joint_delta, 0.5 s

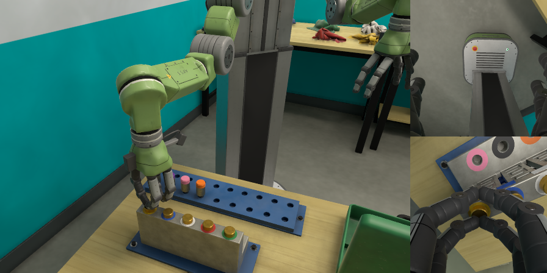R joints 48 17 14 69 137 123 69, 395 -544 134, 0 0 -100, 94 34 0, 0, tips 18 -5 147, 18 7 147, -18 6 144, -18 -6 144. L joints -18 -46 87 74 115 154 -138, 371 106 283, 0 0 -100, 0 -100 0, 126, tips 18 74 147, 18 -74 147, -18 -74 147, -18 74 147. Torso joints 792. Base. Camera 904 -634 595, -79 33 -51, 39 92 -1

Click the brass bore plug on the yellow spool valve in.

R483486534514455579467500t500503498i500495498m500498500r500504500 L502495504502499501497500 B500500500
